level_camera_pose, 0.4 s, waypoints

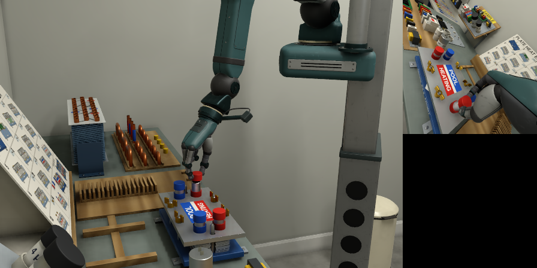R -14 408 1048, -3 100 3, -70 0 -71, 13, tips 15 27 124, 15 65 125, 7 44 63. Base. Camera 526, 0 28 96, 100 0 0
R497602512497600503430500429013t500500500i500500500m500500500 B500500500

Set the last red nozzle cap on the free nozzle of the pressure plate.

R496606512495600502430498429000t501509498i501492498
